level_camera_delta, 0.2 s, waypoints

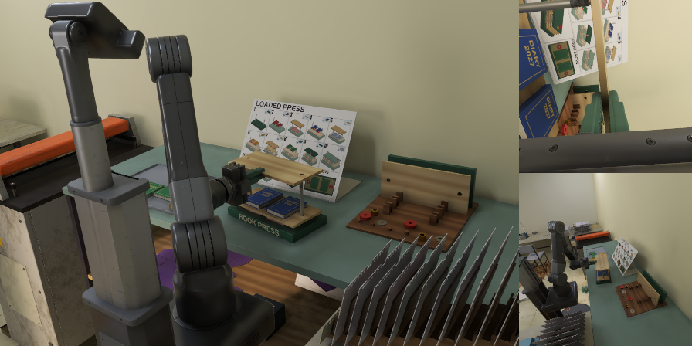R -37 585 1395, 72 0 70, 0 -100 0, 8. Base. Camera 760, -3 39 92, 100 7 0

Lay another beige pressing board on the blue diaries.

R498502499500501500493 B500500500
